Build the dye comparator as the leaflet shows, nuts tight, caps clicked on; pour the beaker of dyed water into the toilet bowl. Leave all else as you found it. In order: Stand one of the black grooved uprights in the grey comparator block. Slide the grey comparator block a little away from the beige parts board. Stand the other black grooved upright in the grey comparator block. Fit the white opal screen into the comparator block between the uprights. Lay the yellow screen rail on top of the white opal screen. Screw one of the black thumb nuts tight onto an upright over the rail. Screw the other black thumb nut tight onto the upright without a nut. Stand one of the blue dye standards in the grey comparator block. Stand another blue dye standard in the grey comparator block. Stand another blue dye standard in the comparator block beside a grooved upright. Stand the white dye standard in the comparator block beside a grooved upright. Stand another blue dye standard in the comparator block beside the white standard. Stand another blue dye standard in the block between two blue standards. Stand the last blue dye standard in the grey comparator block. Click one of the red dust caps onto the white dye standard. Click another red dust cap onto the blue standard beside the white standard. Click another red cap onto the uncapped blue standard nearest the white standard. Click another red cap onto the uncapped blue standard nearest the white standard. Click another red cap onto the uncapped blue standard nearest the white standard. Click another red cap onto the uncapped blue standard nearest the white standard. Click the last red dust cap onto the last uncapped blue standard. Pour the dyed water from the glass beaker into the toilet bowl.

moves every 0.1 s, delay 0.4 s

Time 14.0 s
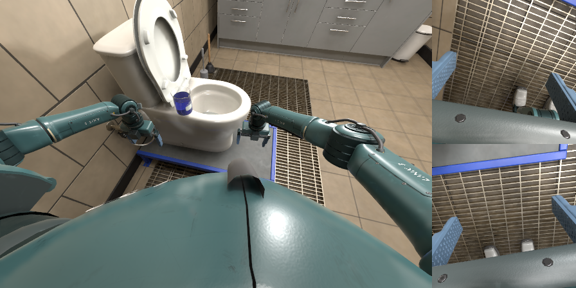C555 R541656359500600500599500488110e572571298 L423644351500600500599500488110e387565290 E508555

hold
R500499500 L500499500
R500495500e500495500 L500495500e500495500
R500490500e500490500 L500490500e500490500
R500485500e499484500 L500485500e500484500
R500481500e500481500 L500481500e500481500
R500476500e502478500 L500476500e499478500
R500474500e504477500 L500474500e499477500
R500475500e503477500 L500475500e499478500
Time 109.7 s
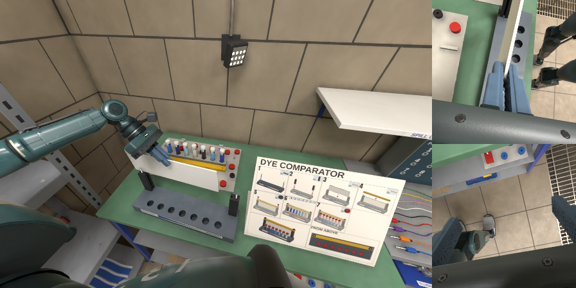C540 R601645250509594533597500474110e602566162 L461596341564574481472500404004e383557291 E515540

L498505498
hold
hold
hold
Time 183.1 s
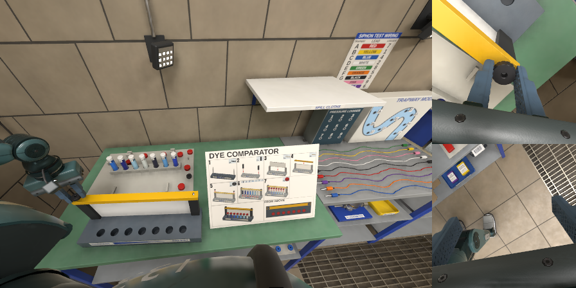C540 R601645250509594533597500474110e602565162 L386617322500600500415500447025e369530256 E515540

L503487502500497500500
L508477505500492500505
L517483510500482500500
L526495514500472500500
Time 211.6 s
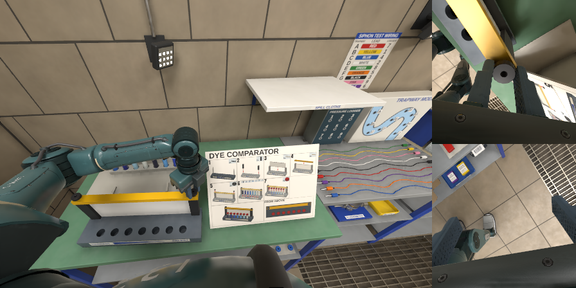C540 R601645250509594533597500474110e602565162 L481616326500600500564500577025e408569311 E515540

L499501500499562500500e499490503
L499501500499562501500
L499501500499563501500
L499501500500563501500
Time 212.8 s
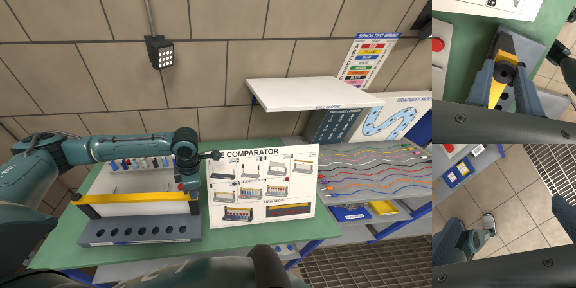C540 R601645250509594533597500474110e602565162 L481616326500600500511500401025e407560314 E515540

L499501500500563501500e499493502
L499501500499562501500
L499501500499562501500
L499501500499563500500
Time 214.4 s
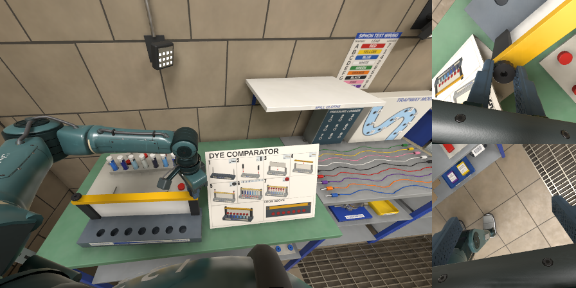C540 R601645250509594533597500474110e602565162 L481616326500600500437500578025e407553316 E515540

L500500500500452500500
L501500500501440500500
L501500500501438500500
L500500500501438500500e499503499
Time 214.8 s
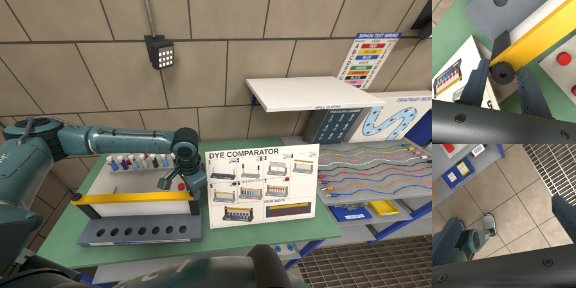C540 R601645250509594533597500474110e602565162 L481616326500600500436500576035e407553315 E515540

L500500500500437500500
L500500500500437500500
L500500500500438500500
L500500500501438500500
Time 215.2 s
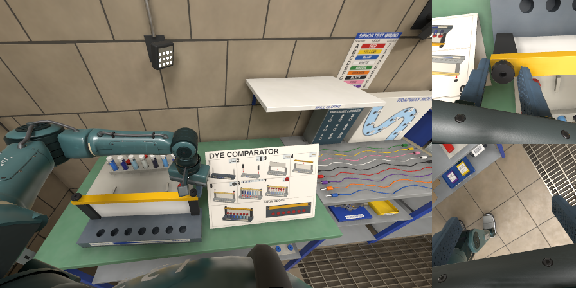C540 R601645250509594533597500474110e602565162 L481616326500600500401500511035e407556315 E515540

L501500500501438500500e502503500
L500500500500438500500
L500500500500437500500
L500500500500437500500
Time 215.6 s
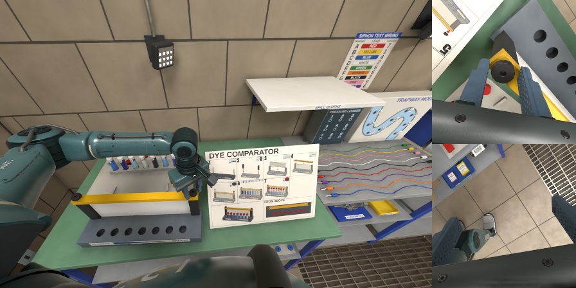C540 R601645250509594533597500474110e602565162 L481617326500600500429500429035e407558314 E515540

L500500500501438500500
L500500500501438500500
L500500500500438500500e502505499
L500500500500437500500
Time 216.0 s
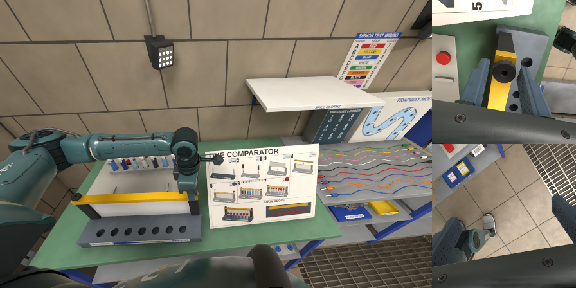C540 R601645250509594533597500474110e602565162 L481616326500600500511500401035e407560314 E515540

L500500500500438500500
L500501499501438500500
L500500500501438500500
L500500500501438500500e501506498
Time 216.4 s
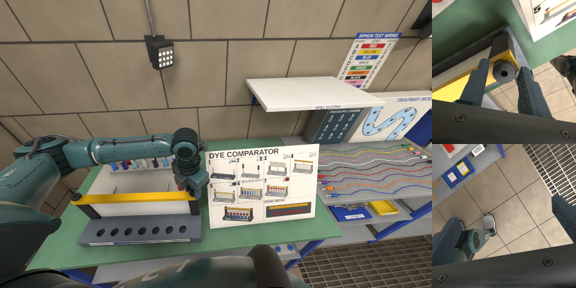C540 R601645250509594533597500474110e602565162 L481616326500600500584500446035e407563313 E515540

L501500500500442500465
L501500500500462500500
hold
hold
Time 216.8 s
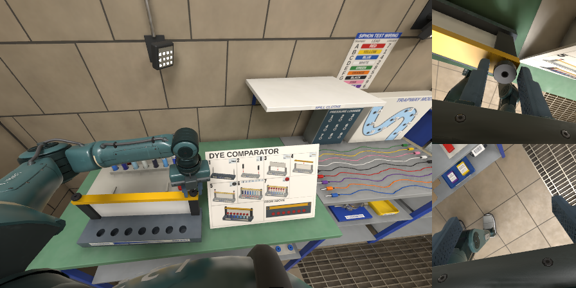C540 R601645250509594533597500474110e602565162 L481617326500600500598500521035e408567312 E515540

L499500500500504500500
L499500500500525500500
L499500500500548500500
L499500500500560500500
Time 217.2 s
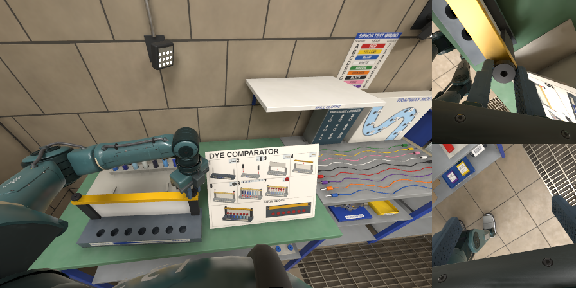C540 R601645250509594533597500474110e602565162 L481616326500600500564501577026e408568311 E515540

L499501500499562500500
L499501500499562500500e498489503
L499501500499562500500
L499501500499562500500
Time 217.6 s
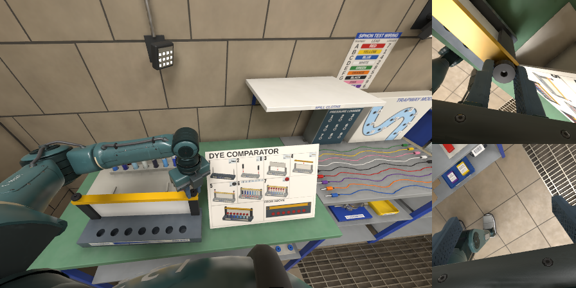C540 R601645250509594533597500474110e602565162 L481616326500600500586500551026e408567312 E515540

L499501500499563500500
L499501500499562500500
L499501500499562500500
L499501500499562501500e500491503
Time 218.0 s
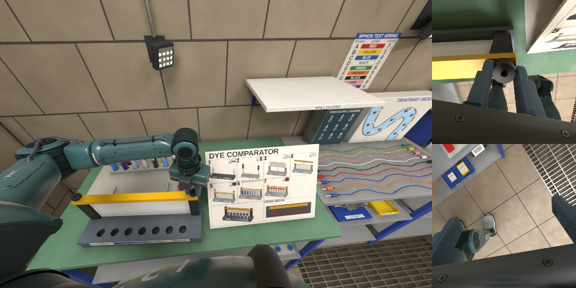C540 R601645250509594533597500474110e602565162 L481617326500600500594500466026e407564313 E515540

L499501500499562501500
L499501500499563501500
L499501500499563500500
L499501500499562500500
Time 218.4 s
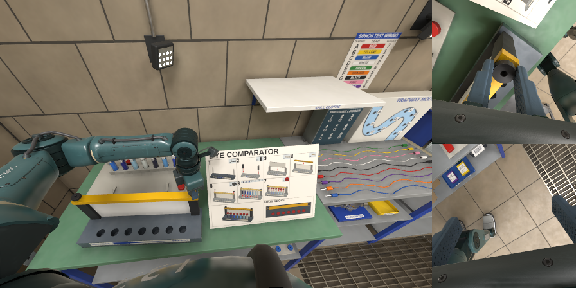C540 R601645250509594533597500474110e602565162 L481617326500600500533500405026e407561313 E515540

L499501500499562501500
L499501500499562501500e501492503
L499501500499562501500
L499501500499563501500
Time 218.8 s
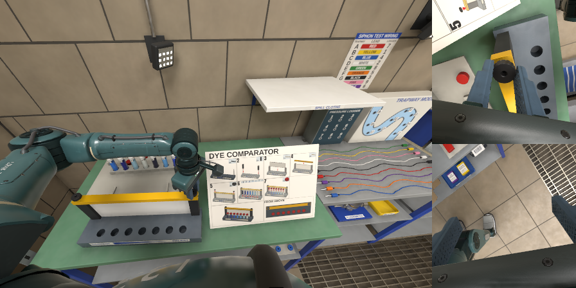C540 R601645250509594533597500474110e602565162 L481617326500600501457501410026e407559314 E515540

L499501500499563501500
L499501500499563501500
L498501500499558501500
L498501500500537501500
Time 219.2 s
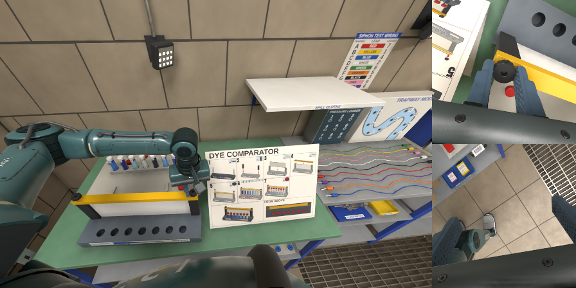C540 R601645250509594533597500474110e602565162 L481617326501600500403501477026e407556315 E515540

L498501500500515501500
hold
hold
L498501500500500501510
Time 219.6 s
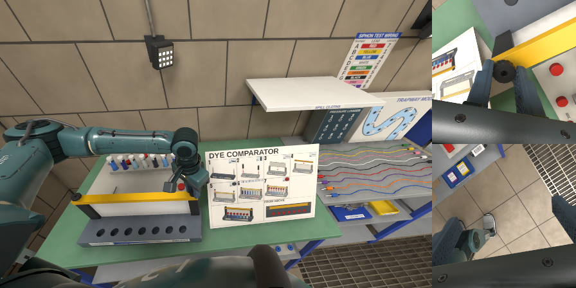C540 R601645250509594533597500474110e602565162 L481617326501600500427501568026e407554315 E515540

L498501500500500501509
hold
L500500500500499500500
L501500500500495500500
